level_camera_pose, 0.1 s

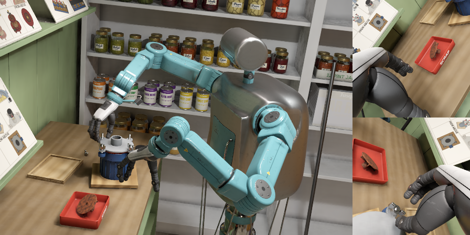R -210 703 1629, 0 100 0, -70 0 -71, 35, tips 15 22 124, 24 71 125, 6 72 125. L -45 668 1237, 0 100 1, 89 0 -45, 95, tips 15 9 124, 21 -98 126, 4 -103 126. Base. Camera 1760, 3 35 94, 100 -9 0
R448676657500600500430500429035t500500500i500500500m500500500 L489667559500600501589500455095t500500500i500500500m500500500 B500500500

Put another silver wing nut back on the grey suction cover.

R444672666500600500430500429035t500499500i500499500m500501500 Li500496498
